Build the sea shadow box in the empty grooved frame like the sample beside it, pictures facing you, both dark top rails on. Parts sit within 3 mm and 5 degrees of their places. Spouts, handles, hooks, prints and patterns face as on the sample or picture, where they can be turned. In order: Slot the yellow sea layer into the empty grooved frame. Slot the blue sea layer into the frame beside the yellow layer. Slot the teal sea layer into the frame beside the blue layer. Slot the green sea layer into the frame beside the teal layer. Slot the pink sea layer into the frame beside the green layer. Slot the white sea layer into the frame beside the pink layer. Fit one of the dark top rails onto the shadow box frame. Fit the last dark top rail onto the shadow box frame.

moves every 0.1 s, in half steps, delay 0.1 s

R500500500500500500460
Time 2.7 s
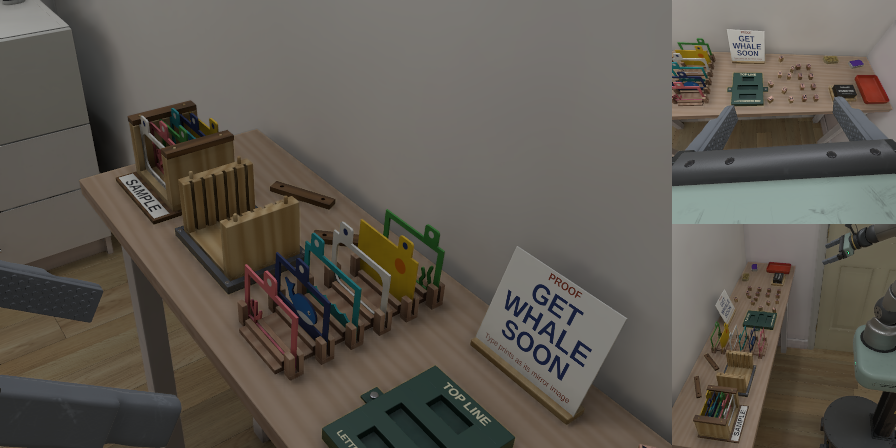C534 R479561310576554536553480417110e365491331

R500502504499496502460
R501506512496490503460
R504512524492478507461
R505518540488464512500
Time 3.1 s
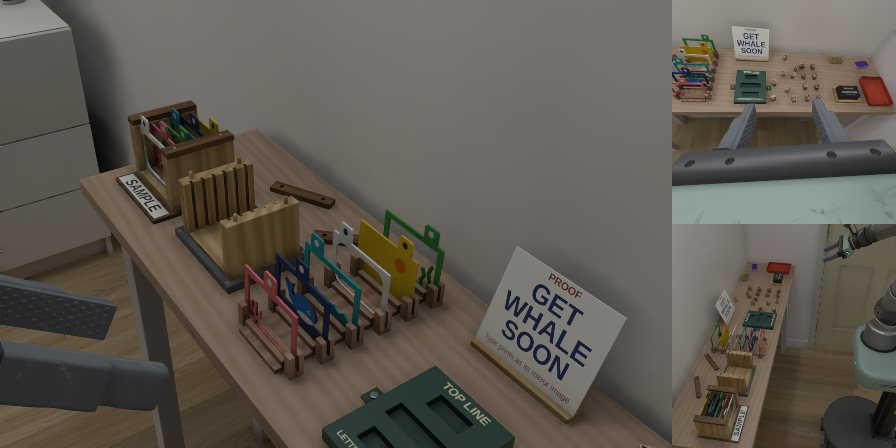C534 R479562312573556539558480421049e366491331

R509526555482450514500
R509534569477436515500
R509540578470426516500
R509542582464420514500
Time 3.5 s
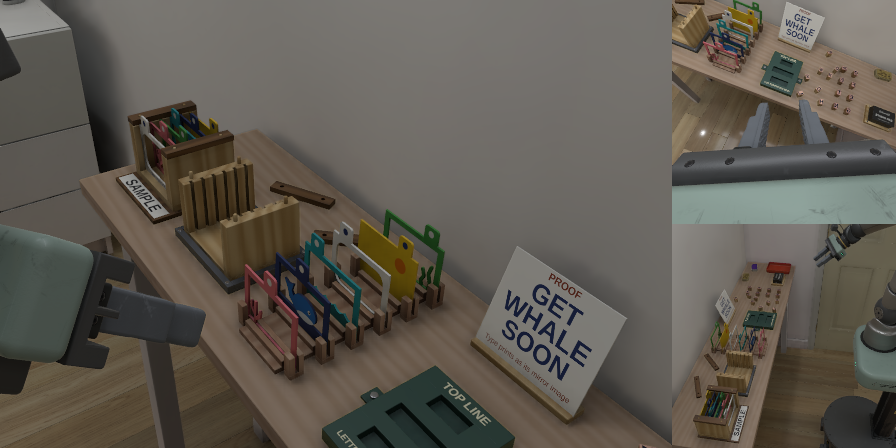C534 R481569325546570555587478455033e377489325

R510542580463418509500
R512542577462418504500
R514542576463418498500
R516542577461418492500
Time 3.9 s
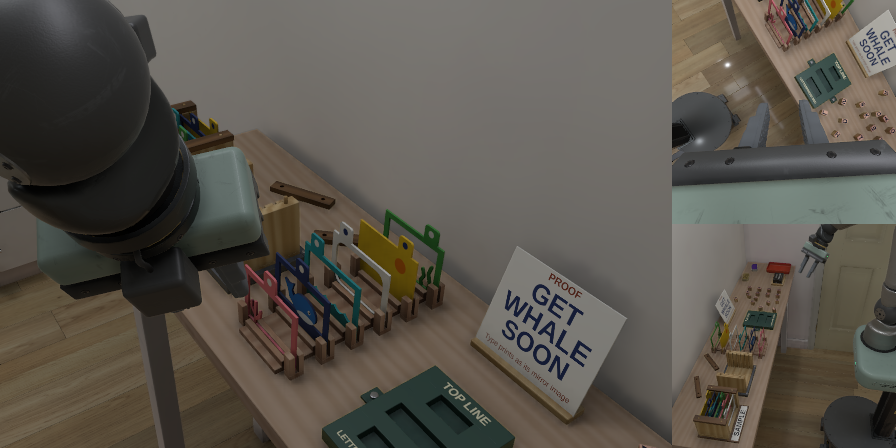C534 R484578342508587548595480522033e395489321

R520540574464420487500
R522538573467422482500
R524538574469422476500
R528538576471422473500
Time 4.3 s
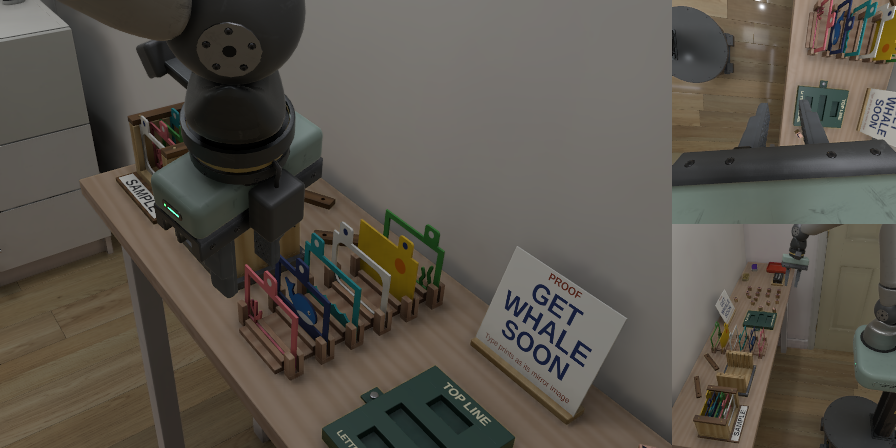C534 R488587359496597523562484577033e410491323

R530538577475424468500
R531536579482424464500
R531534579489426463500e526512519
R531532577493430463500e524512514
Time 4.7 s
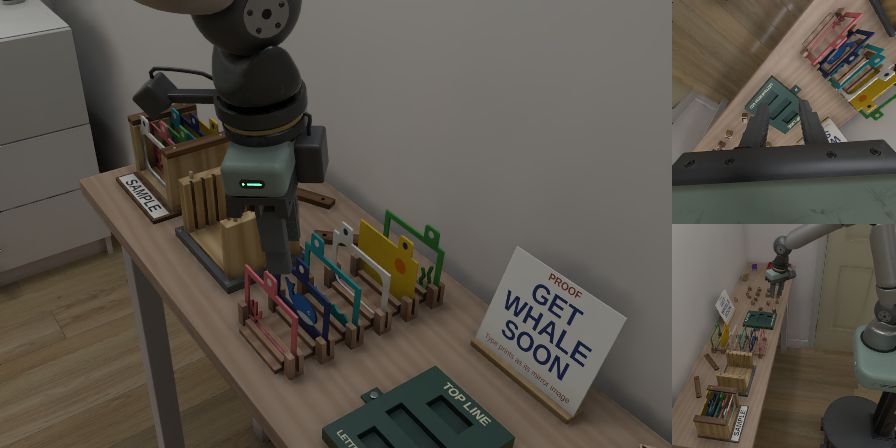C534 R495595376512599508504492600033e418494330

R529528569499438466500
R522524564501444470500
R517520553503454475500
R515516543504466482500
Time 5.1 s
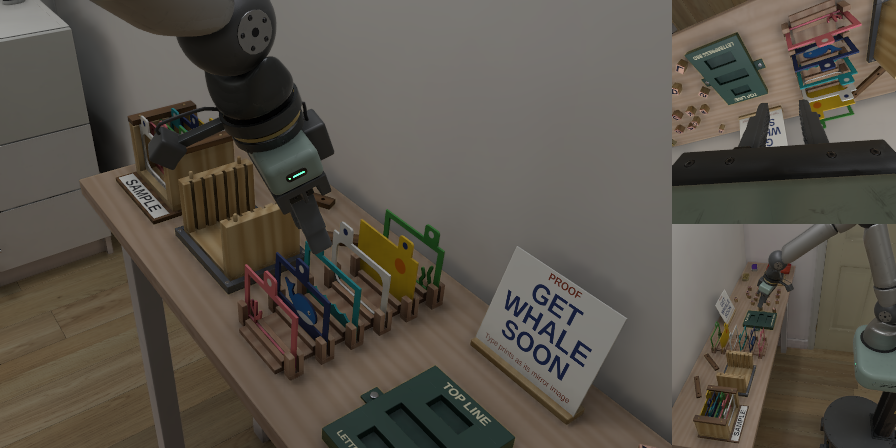C534 R500601391530594516458498591033e424497333

R510512529504476487500
R506508519504484491500
R504504511503490495500
R504502506501494498500
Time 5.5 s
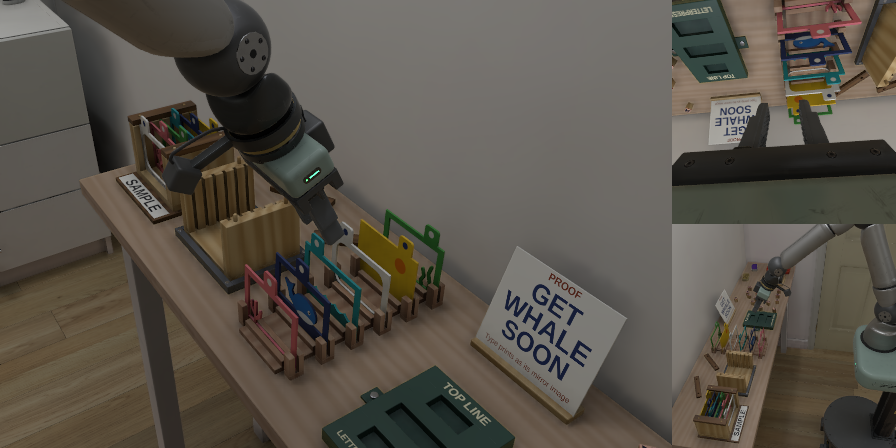C534 R502604398535590525443500582033e427498334

hold
hold
hold
R507504508
R516508517
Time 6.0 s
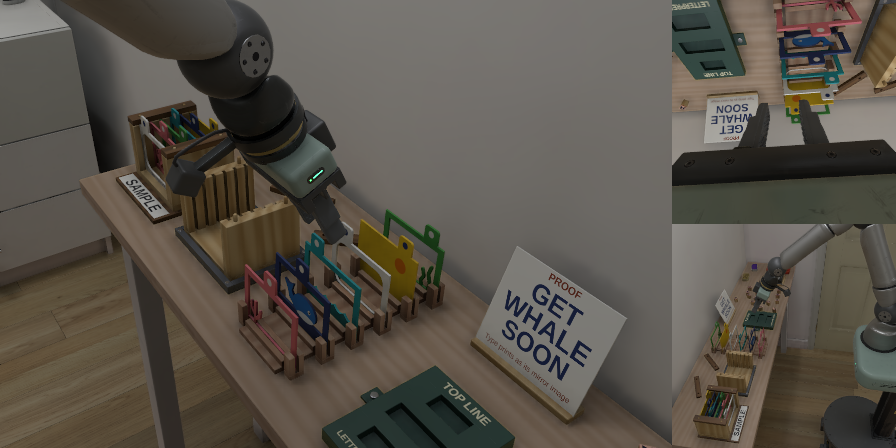C534 R503604398535590525441500581033e427499334

R533514534
R549518546
R562524561
R568526566
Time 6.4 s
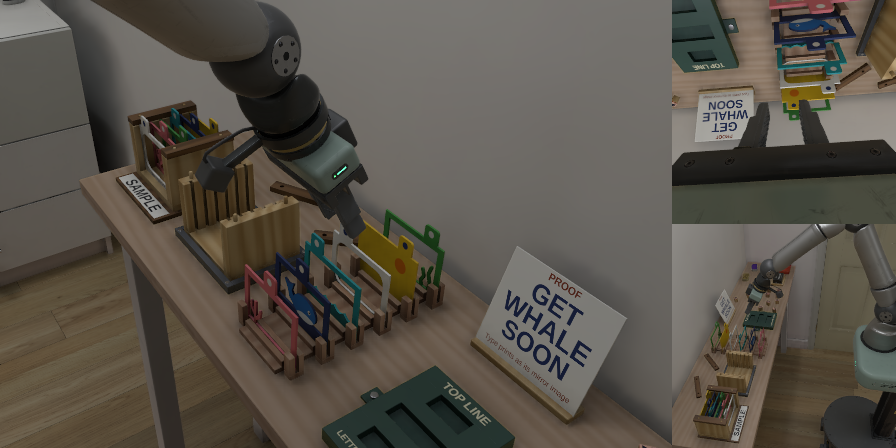C534 R510607405535590525441500581033e435503338

R570526567500502500500
R565528563
R550532549500500500500
R532536531
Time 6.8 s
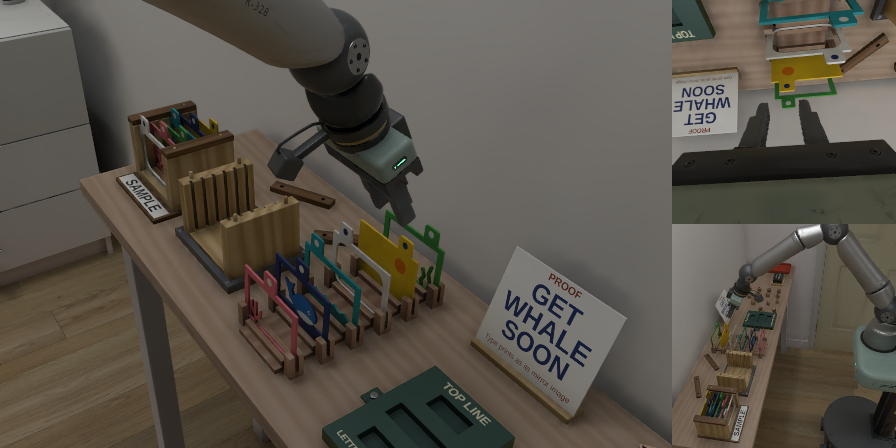C534 R524613419534591525442500581033e448516349

R517530515
R507524508
R501514503
R500506500500500500500
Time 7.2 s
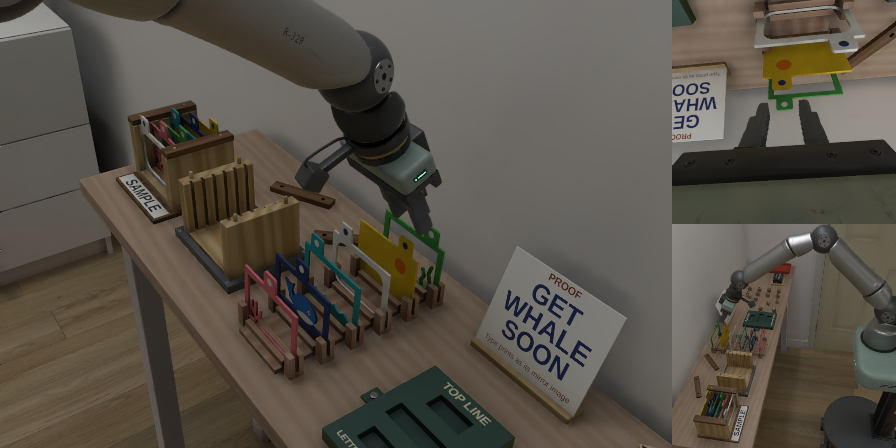C534 R529620424534591525442500581033e452523353

hold
R500502500
hold
hold
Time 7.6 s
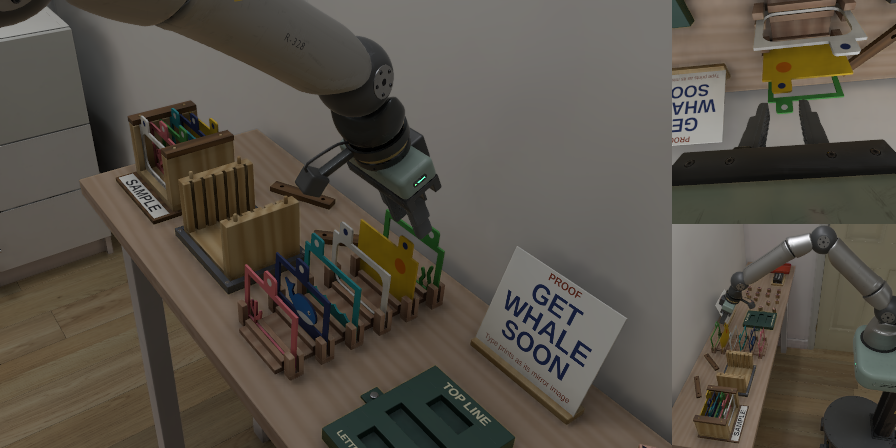C534 R529621424534591525442500581033e453524354

R499506497
R497516496497500501500
R497526496
R497530496499500502500
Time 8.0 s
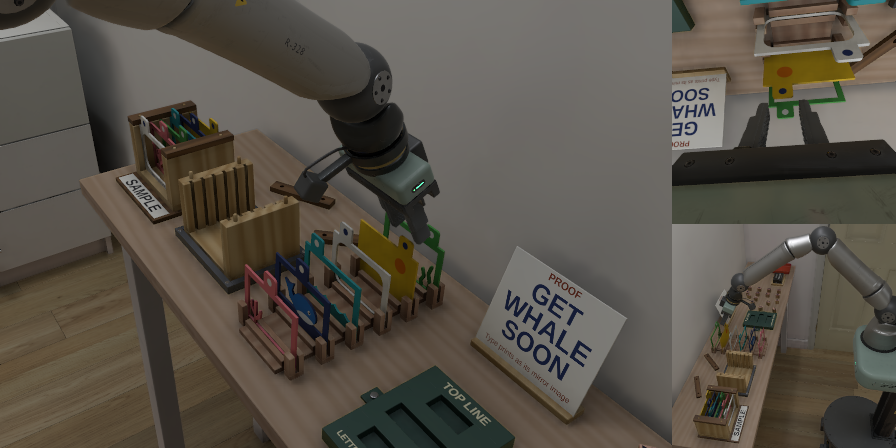C534 R529623424534591524442500581033e453524354

R497526496
R499520497
R500512500
R500508500e508506497
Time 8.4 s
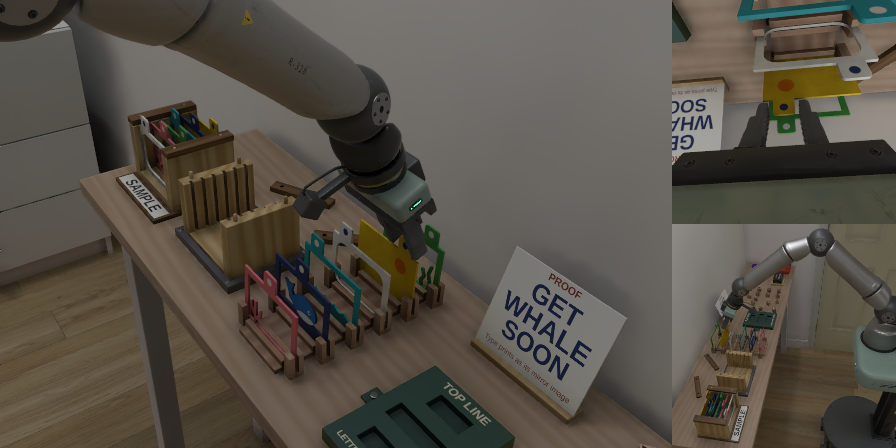C534 R528628423533591524442500581033e454526355

hold
hold
hold
R500500500500500500482
hold
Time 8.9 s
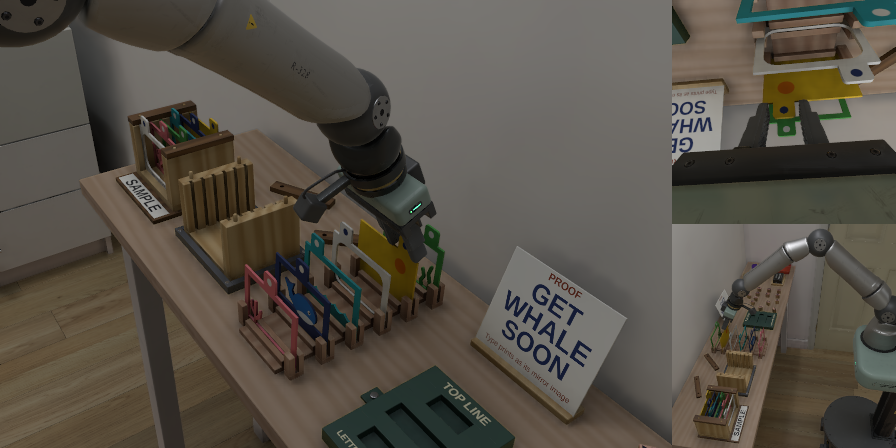C534 R528629423533591524442500581033e455527355

hold
hold
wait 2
R500488500
R500474500
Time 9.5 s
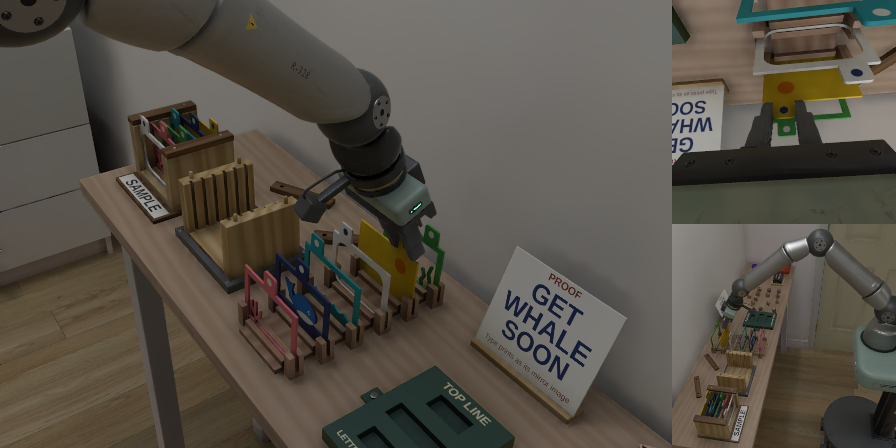C534 R528629423533591523442500581024e455527355

R502456501
R503440504
R503422504501500498500
R500412500502500496500
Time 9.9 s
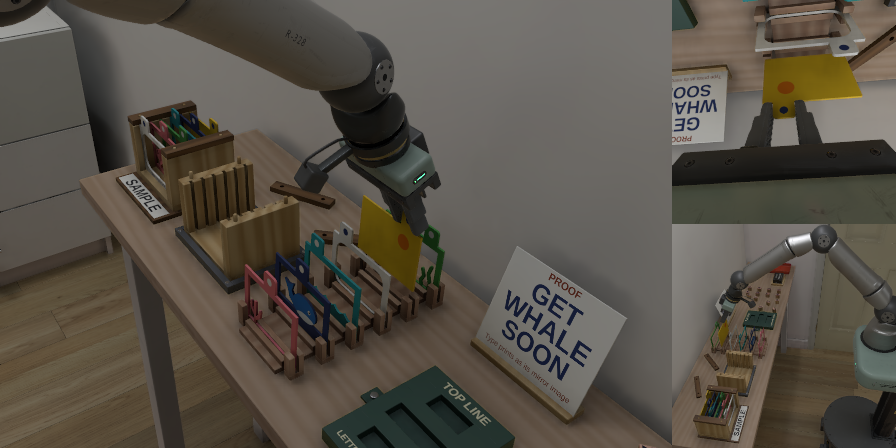C534 R529617424533591524442500581024e453523353

R494406504504500495500
R485410513
R461436530502500496500
R437464547
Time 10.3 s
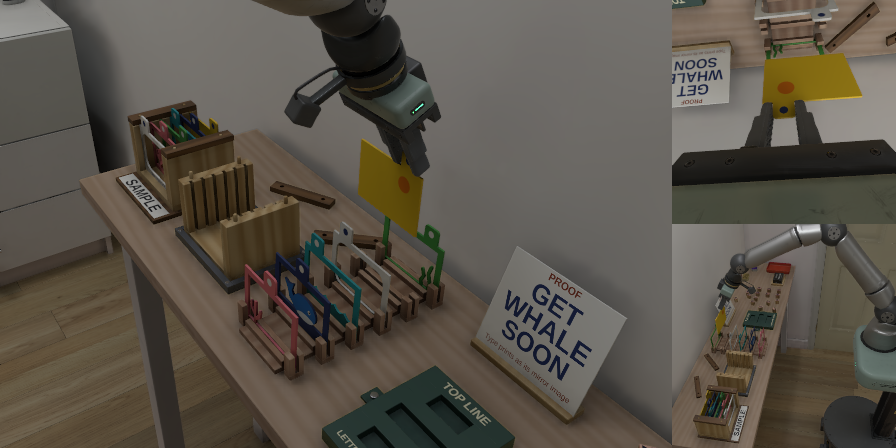C534 R526598425536590526442500581024e446515349

R422484556
R417496557
R413502560
R414500558e467490526
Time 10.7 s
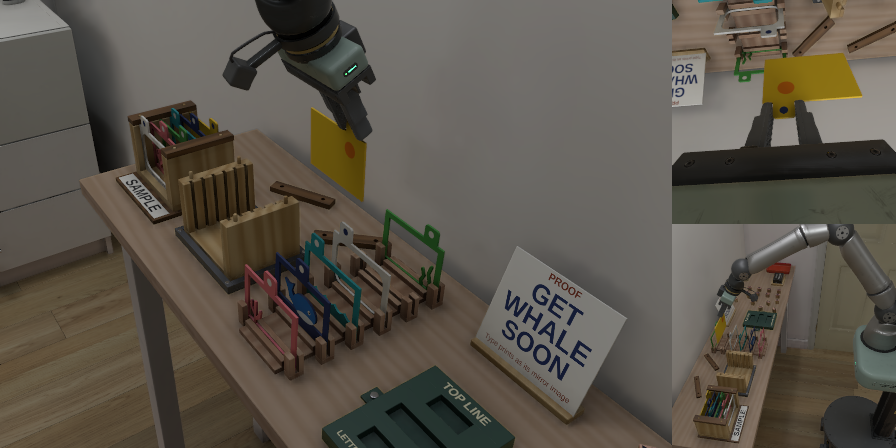C534 R509595438537589526442500581024e437510355

R418500556
R423502554
R438506546
R453510533502500501500
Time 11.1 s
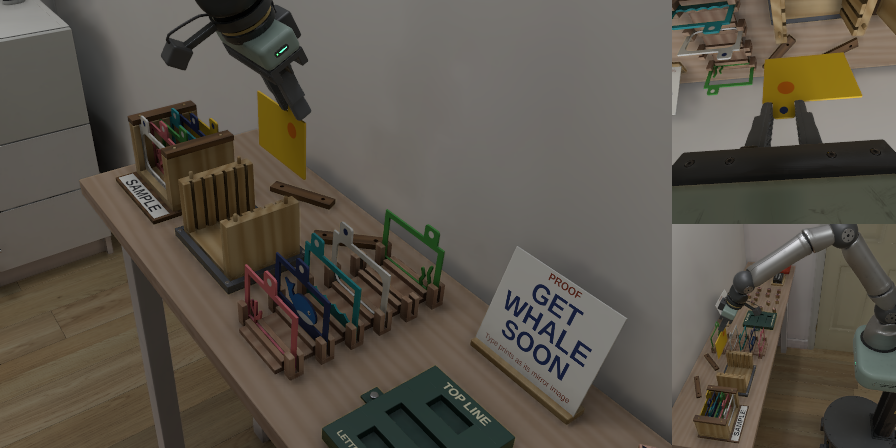C534 R491595450537589526442501581024e429508361

R474516516
R489518508
R498514504
R499508502
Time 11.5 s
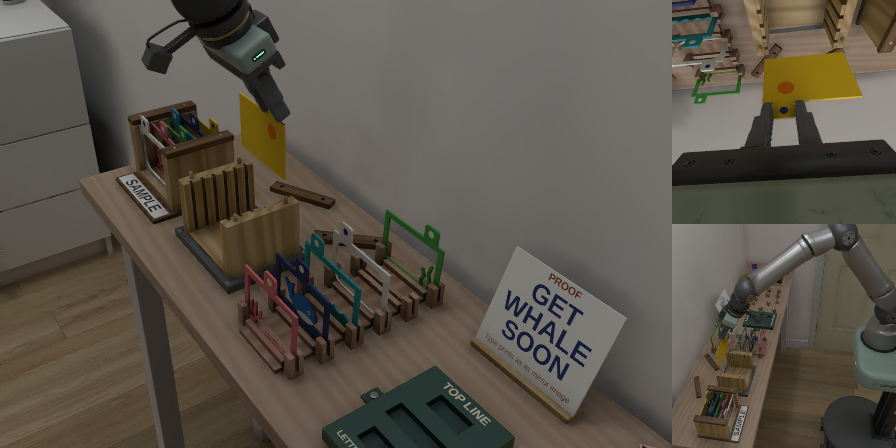C534 R486599453537589526442500581024e427509364

hold
hold
hold
R501510498
R502520496
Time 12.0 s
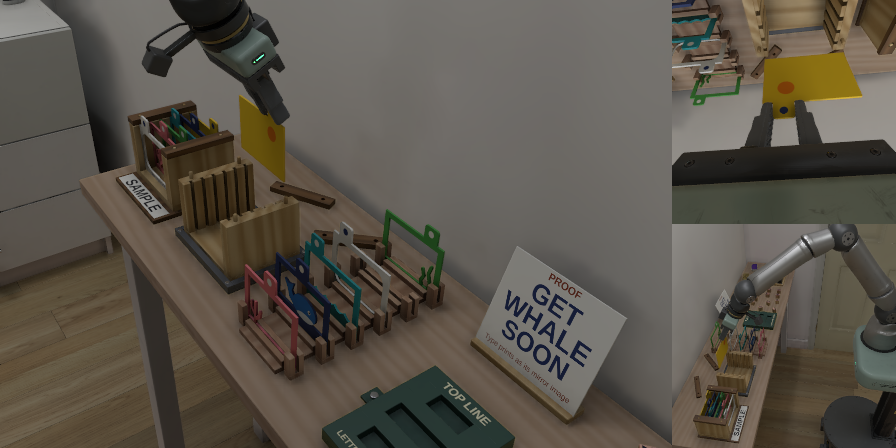C534 R486599453537589526442500581024e427509365

R501526498499500497500
R501528498
R501526498
R500520500
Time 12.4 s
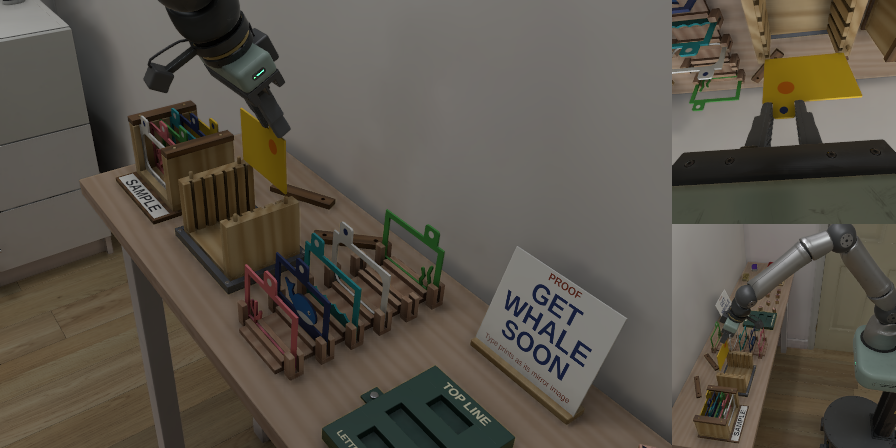C534 R486604453538589526442501581024e427510366

R500520500
R500526500
R500530500
R500532500
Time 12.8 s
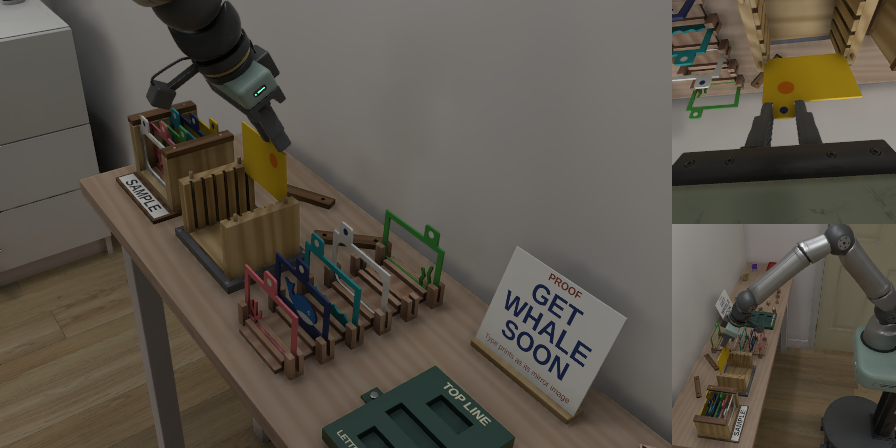C534 R487609453538589526442501581024e428512368

R500534500
R500538500
R500544500
R500546500
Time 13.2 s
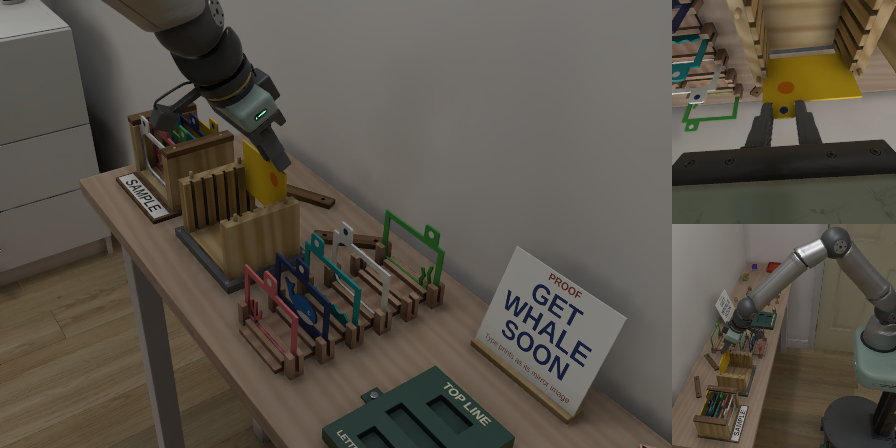C534 R486617453538589526442501581024e429514371

R500538500
R500526500
R500516500
R498510499500500500510
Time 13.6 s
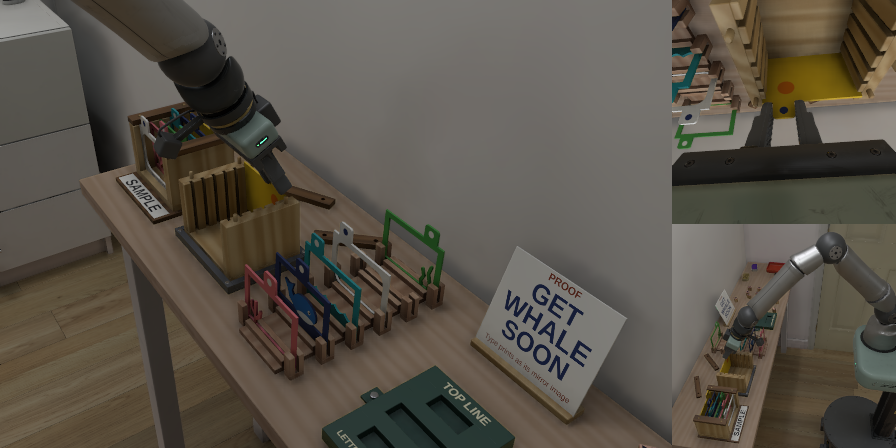C534 R487625453538589526442501581024e430518375

R498504499500500500508
hold
hold
hold
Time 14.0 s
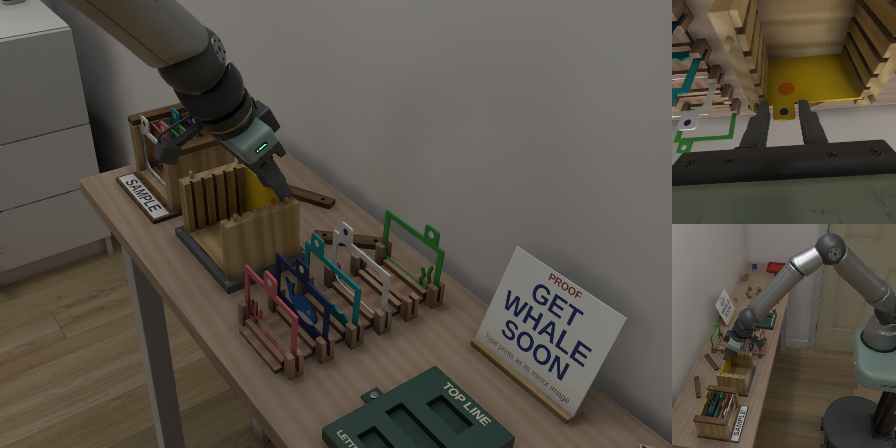C534 R486627453538589526442501581032e430518376

hold
R502488501
R501474498
R502458492
R506450478499500502500
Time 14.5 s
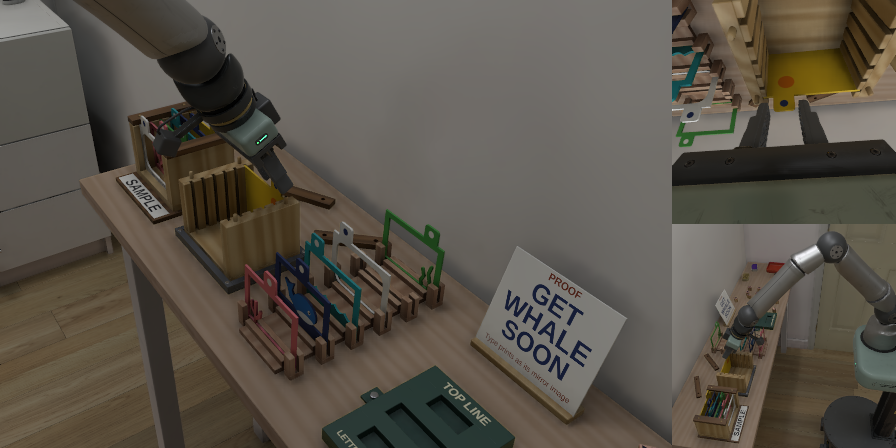C534 R486623452538589526442501581032e429517374

R513462451498500504500
R520484423497500505500e516472439
R524496405497500507500
R526500395494500508500
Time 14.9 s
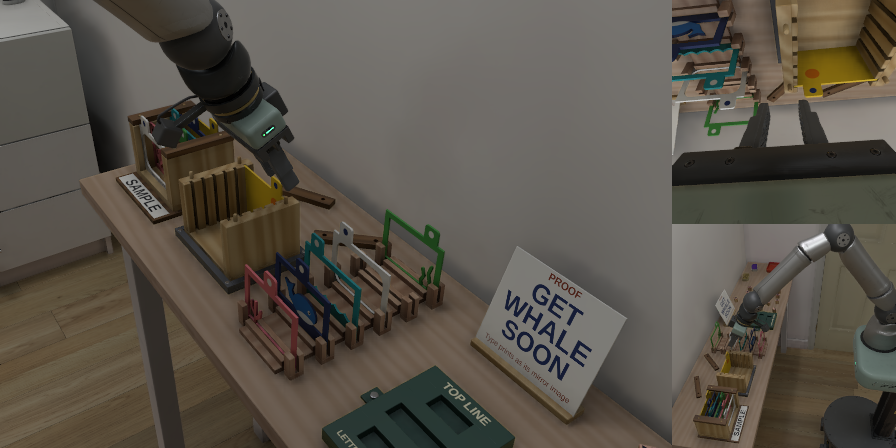C534 R490616440535590525442500581032e431511364

R525502399494500508500
R524502405497500507500
R520504418497500505500
R515508436496500505500
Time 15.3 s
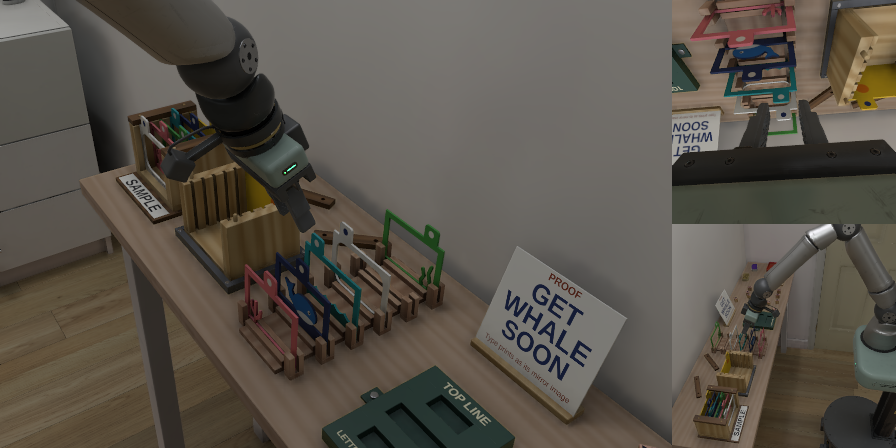C534 R495616418530593522442500581032e434506350

R509514462
R504518482
R501514494
R501510498
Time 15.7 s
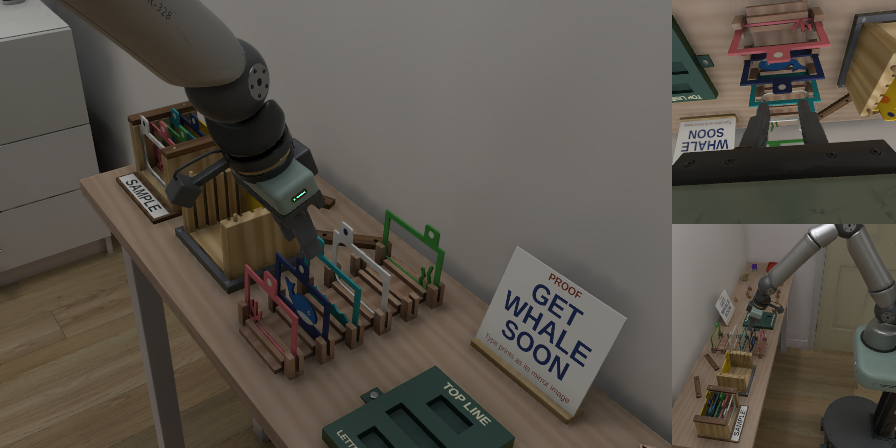C534 R497619411529594520442500581032e435506346

hold
hold
hold
R502508501
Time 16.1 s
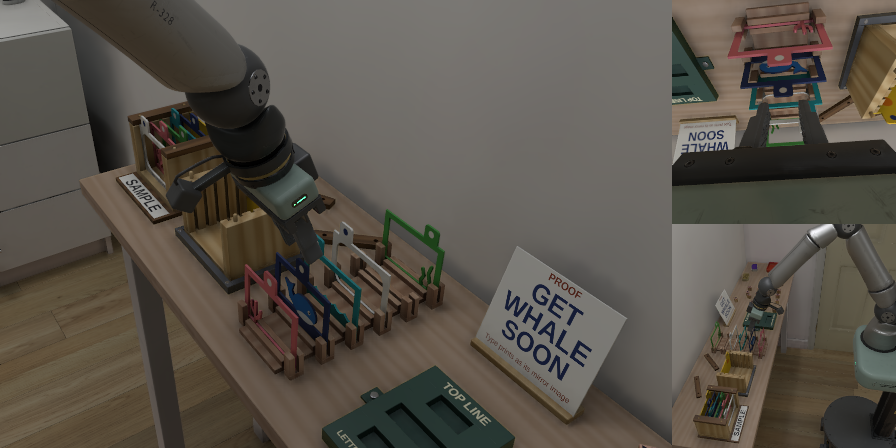C534 R497620410529594520442500581032e436506346

R502518501
R501526503
R499530502
R500526500
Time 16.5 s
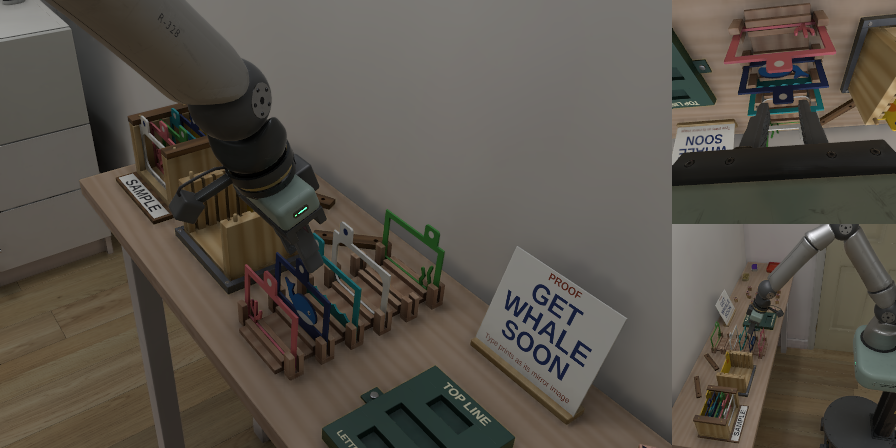C534 R497625411529594520442500581032e437507348

R500518500
R498512499
R500508500
hold
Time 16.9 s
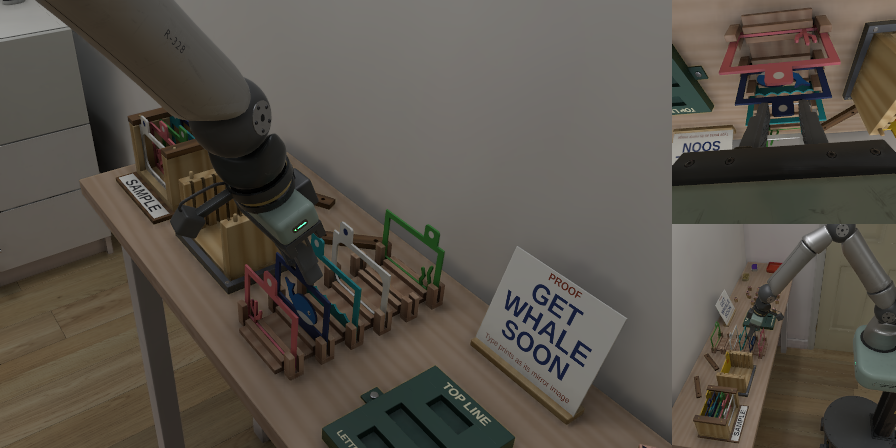C534 R497628411529594520442500581032e438509350

hold
R500500500500500500483
hold
hold
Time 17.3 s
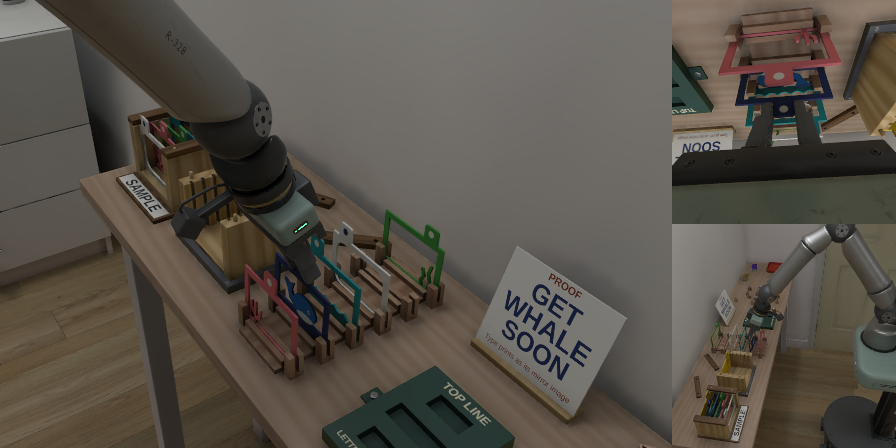C534 R497629411529594520442500581024e439509350

hold
hold
hold
R500490500
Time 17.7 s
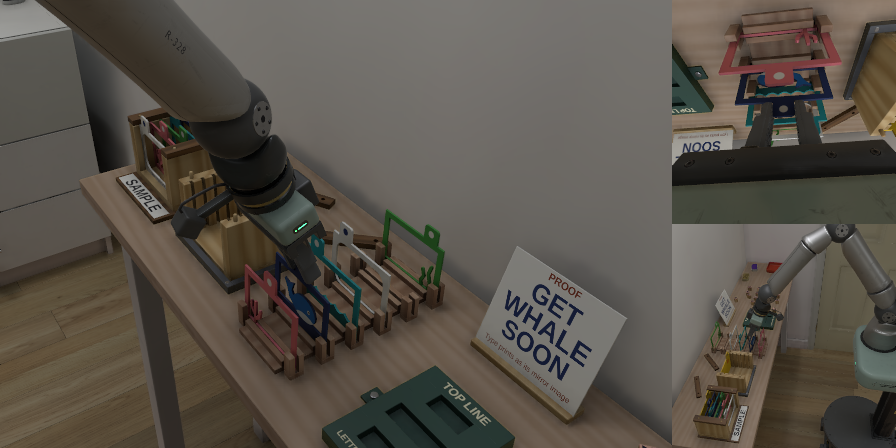C534 R497629411529594520442500581024e439509350

R500476500
R502458501
R504442502
R502424501503500499500
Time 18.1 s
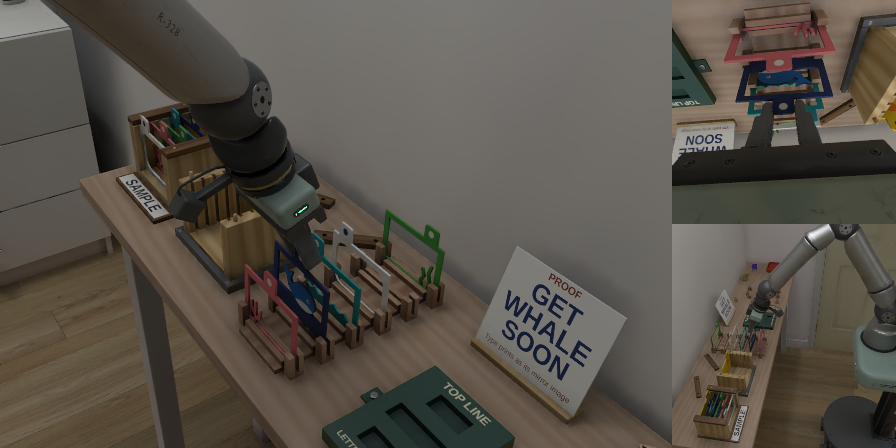C534 R497622411529594520442500581024e437507348

R501414503504500497500
R498408508503500495500
R496410518503500495500e466476479
R484432543
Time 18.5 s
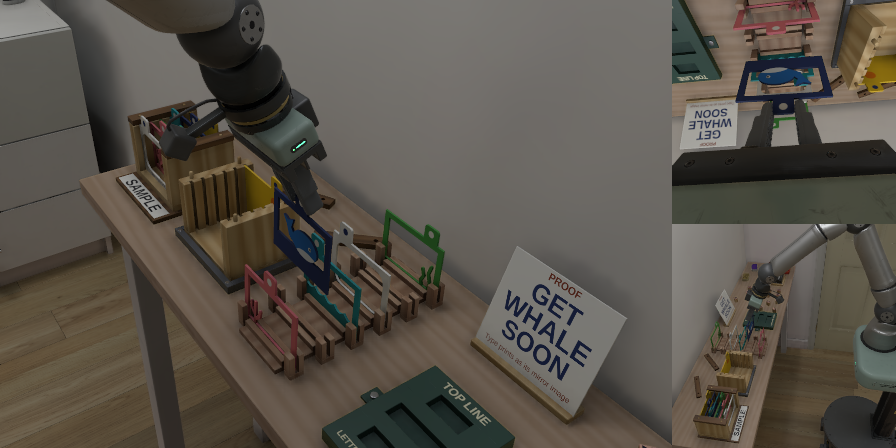C534 R497603412531592522442500581024e429501342

R471462568
R464484587501500498500
R462496593
R461500594
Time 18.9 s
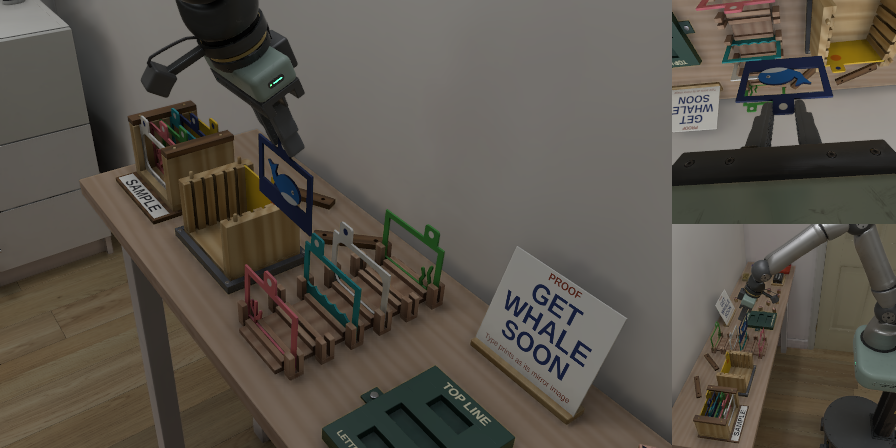C534 R491595428533592523442500581024e426500345

R460500596
R461500590
R464502583
R472508567
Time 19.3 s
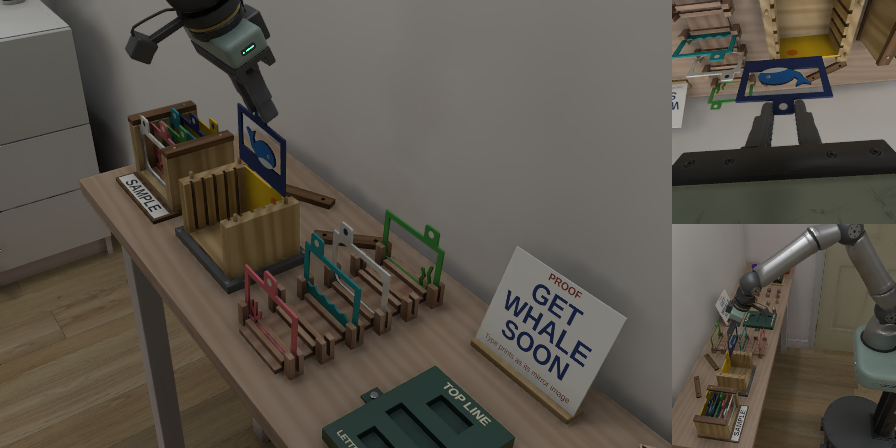C534 R482595448533592523442500581024e427505358

R481512549
R489516528
R494516513
R498512504
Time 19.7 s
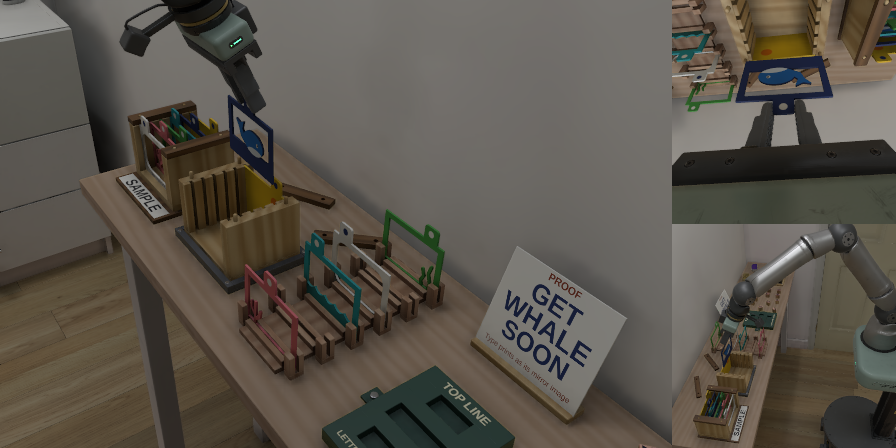C534 R478598457533592523442500581024e427509366

R500508500
hold
hold
hold
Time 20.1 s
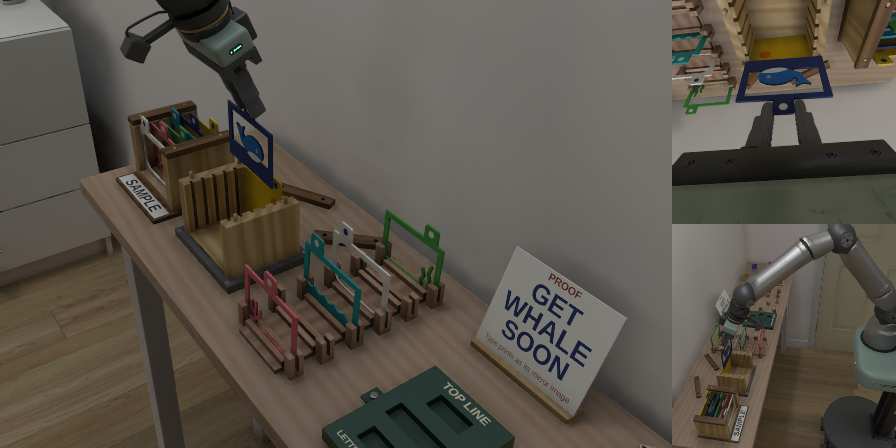C534 R478599457533592523442500581024e427510367

R500506500e507504499
R500514500498500499500
R503522499497500496500
R503526499497500496500
R501524498
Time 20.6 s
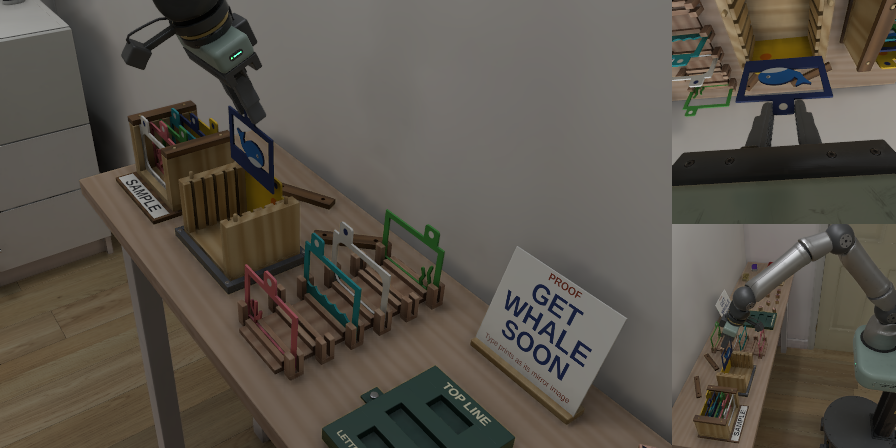C534 R478602457534591522442502581024e428511368

R500520500
R500520500
R500526500
R500530500
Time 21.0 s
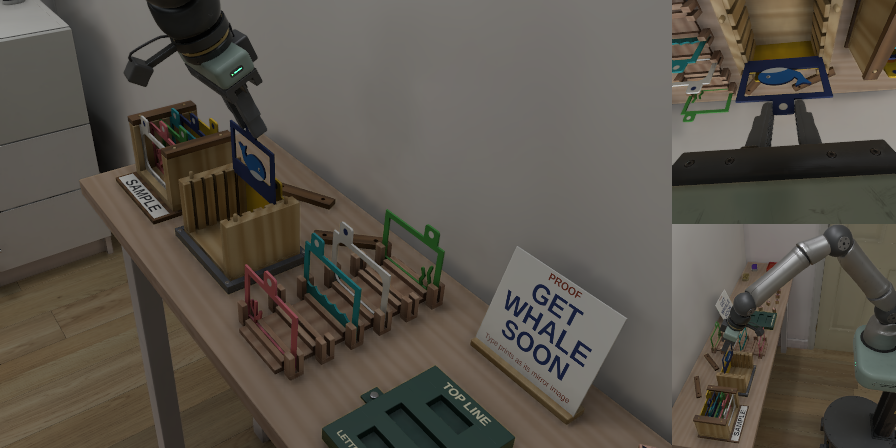C534 R479607457534591522442503581024e428513369

R500532500
R500534500
R500538500
R500544500
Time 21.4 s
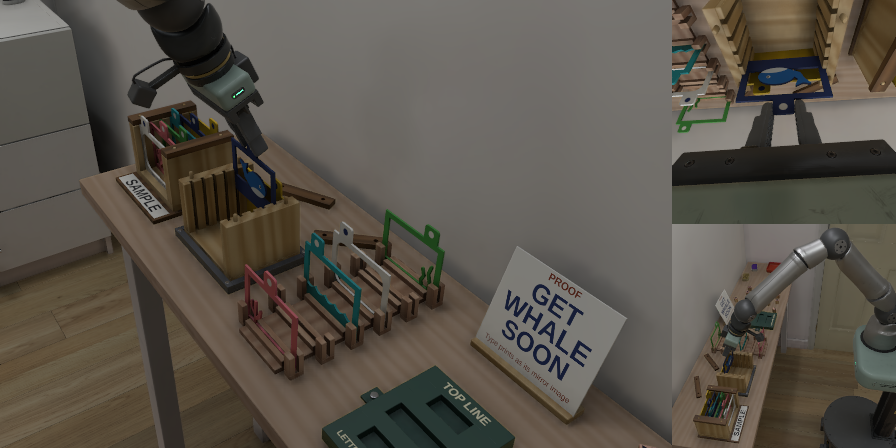C534 R479614457534591522442503581024e429515372

R500546500
R500536500
R498526499
R500516500
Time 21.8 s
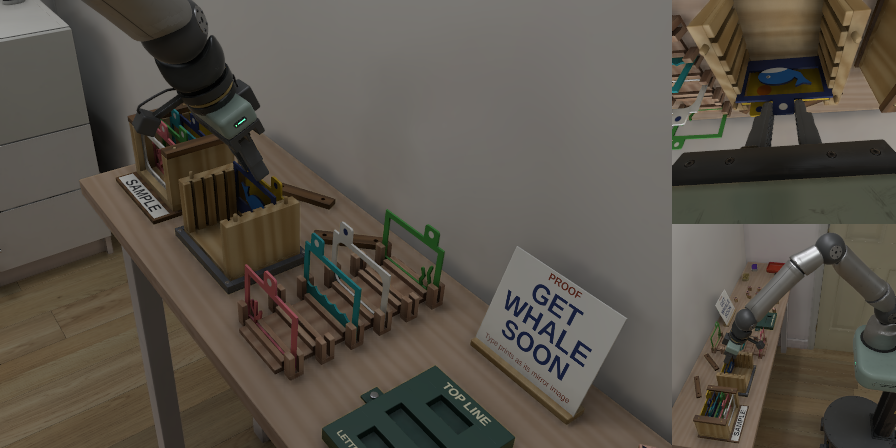C534 R479623457534591521442503581024e430518375

R500508500500500500510
R500502500500500500509
hold
hold
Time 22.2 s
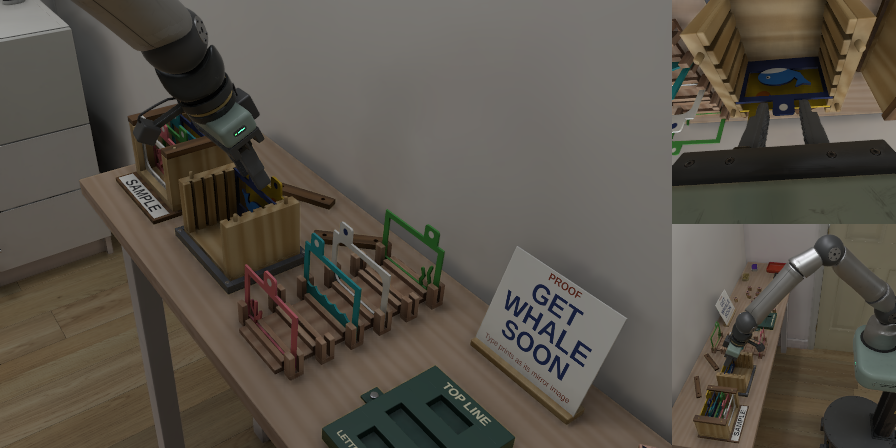C534 R478625457534591522442503581033e430519376

hold
hold
hold
R500490500
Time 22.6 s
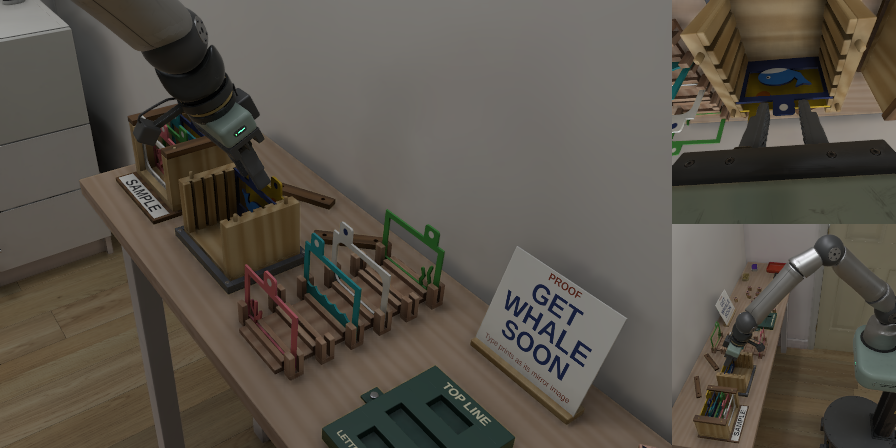C534 R478625457534591522442503581033e430519376

R501478498
R506460492
R513452482
R527466458499500502500
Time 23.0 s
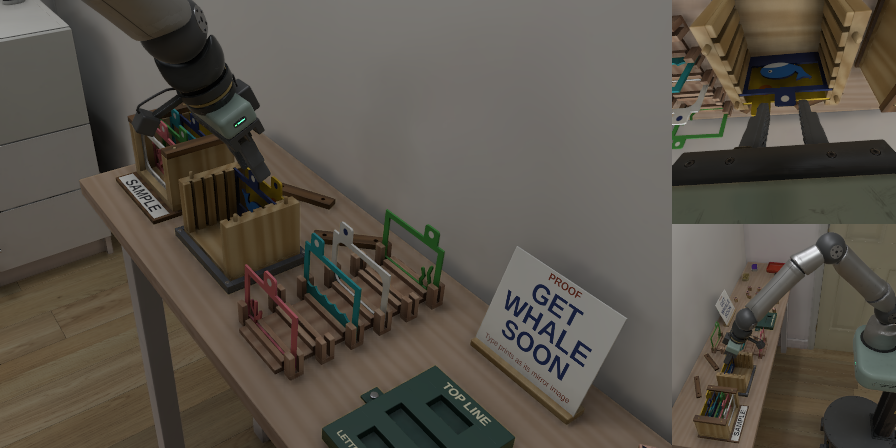C534 R479621456534591522442503581033e430517374

R542486436e524482450
R554498422500500504500e530484443
R556500416e528486442
R555500418501500503500
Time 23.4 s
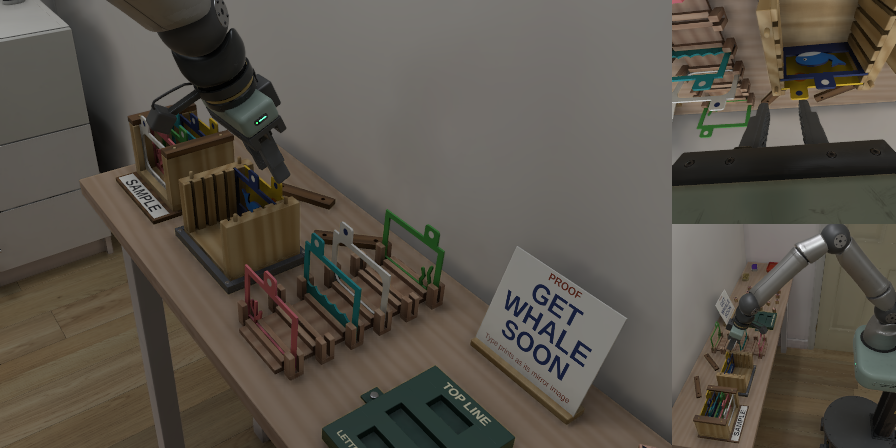C534 R488616444533592521442502581033e434512364

R553502423501500503500
R541506438
R530510452499500502500
R518514473499500502500
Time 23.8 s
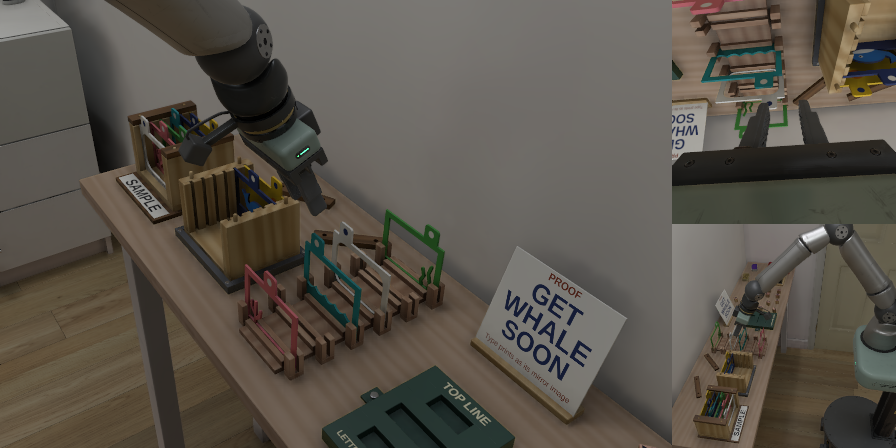C534 R499617427531592522442500581033e439510353

R508518488
R503514499
R500508500
hold
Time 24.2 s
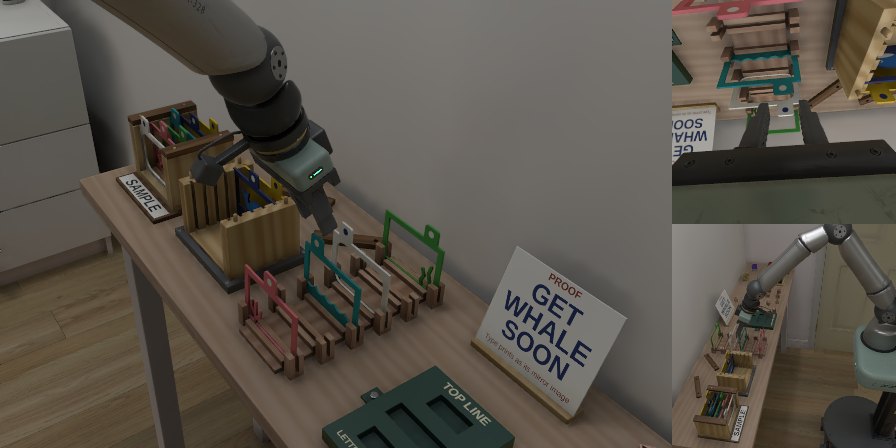C534 R501620424530593522442500581033e441511351

hold
hold
R502508501
R502518501
R502528501499500502500
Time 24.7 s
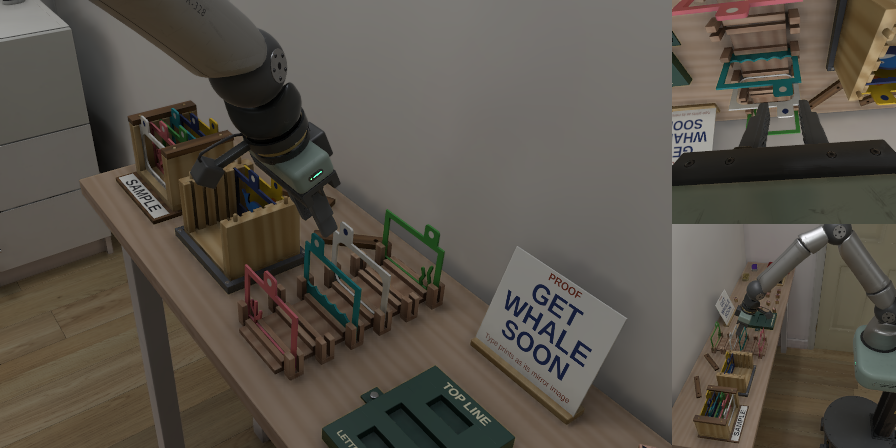C534 R501621423530593522442500581033e441512352

R500532500
R500528500
R498518499
R498510499
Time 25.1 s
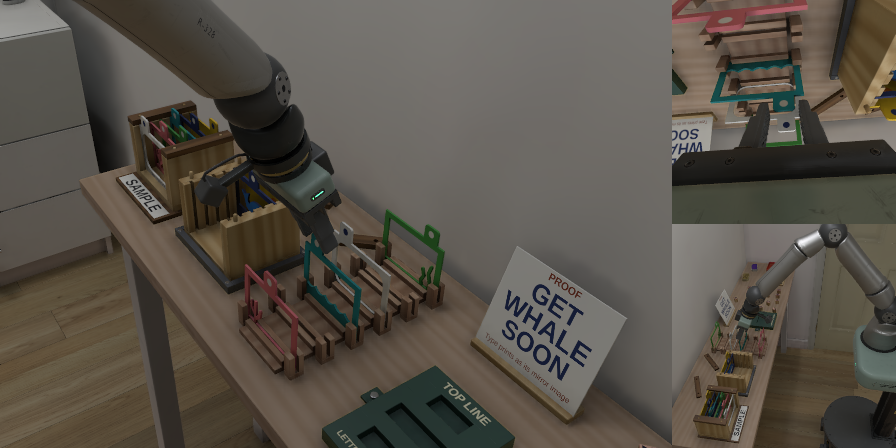C534 R501627424530593521442500581033e443515354

R500508500
R500504500
hold
R500500500500500500483
